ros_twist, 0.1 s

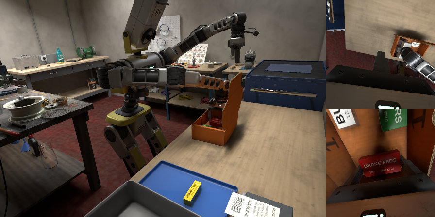R 443 146 21, 0 0 -100, -100 -2 0, 99. L 469 307 319, 6 0 -100, 0 -100 0, 0. Base. Camera 743 -816 508, -53 76 -37, 83 55 -6

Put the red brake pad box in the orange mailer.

right_twist: {linear: {x: 0.005, y: 0.000, z: -0.010}, angular: {x: -0.03, y: -0.03, z: 0.00}}
right_gripper: {position: 0.109}
left_twist: {linear: {x: 0.000, y: 0.000, z: 0.000}, angular: {x: 0.00, y: 0.00, z: 0.00}}
left_gripper: {position: 0.000}
cmd_vel: {linear: {x: 0.000, y: 0.000}, angular: {z: 0.00}}
